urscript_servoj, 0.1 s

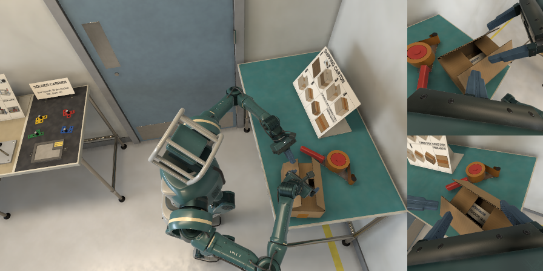R joints 81 26 -75 105 -119 64 33, 521 39 199, 48 51 -71, 72 -69 0, 110. L joints 56 60 -50 124 -105 59 8, 474 142 191, 49 -57 -66, -76 -65 -1, 0. Torso joints 373. Base. Camera 246 -497 1468, -13 51 -85, 99 8 -11
servoj([1.4082, 0.4539, -1.3164, 1.8246, -2.0766, 1.1176, 0.5827]) # right
rq_move(1) # right
servoj([0.9725, 1.0463, -0.8688, 2.1600, -1.8376, 1.0251, 0.1361]) # left
rq_move(255) # left
set_torso([0.373])
set_base([0.000, 0.000, 0.0000])

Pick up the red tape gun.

servoj([1.4438, 0.4436, -1.2921, 1.8107, -2.0368, 1.1468, 0.5702]) # right
servoj([0.9447, 1.1721, -0.7844, 2.1348, -1.6934, 0.9330, -0.0231]) # left
rq_move(166) # left
set_base([0.000, 0.000, -0.0001])
